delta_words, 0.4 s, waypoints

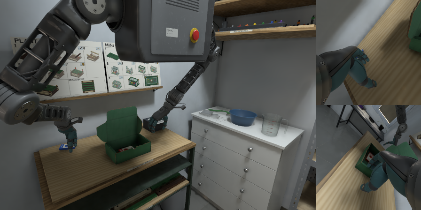R 14 435 959, -11 98 14, -81 0 -59, 63, tips 15 8 124, 21 86 125, 4 86 125, -13 85 122. L -436 487 820, 6 98 -17, 26 -18 -95, 71, tips 15 -4 124, 21 -90 126, 4 -90 125, -13 -90 122. Base. Camera 1446, 1 29 96, 100 -2 0

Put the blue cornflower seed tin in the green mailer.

R right 0 open 1t500501500m500500500r500499500 L left 78 down 29 away 104 tipaway 10 cw 2 tipleft 3 open 1t500500500i500500500m500500500r500500500 B500500500
